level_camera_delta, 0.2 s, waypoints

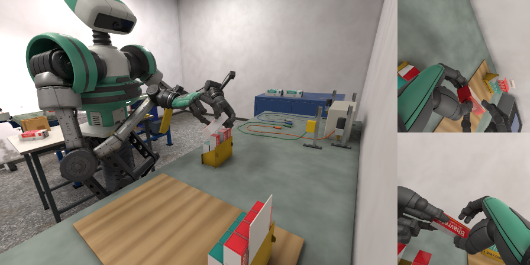R 35 171 618, 65 73 -20, 58 -65 -50, 35, tips 14 22 124, 24 72 126, 6 72 126, -10 43 56, -22 41 51. L 74 182 655, -33 9 -94, -66 -74 16, 24, tips 15 -28 124, 24 -66 125, 7 -66 125, -10 -41 57, -21 -41 52. Base. Camera 376, -2 33 94, 100 5 0

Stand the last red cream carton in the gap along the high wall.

R487481495500500500513t500493500i500507500m500506500r500499505l501498504 L501497503500500499485t501491498i499505499m500504499r499500500l500500500 B500500500
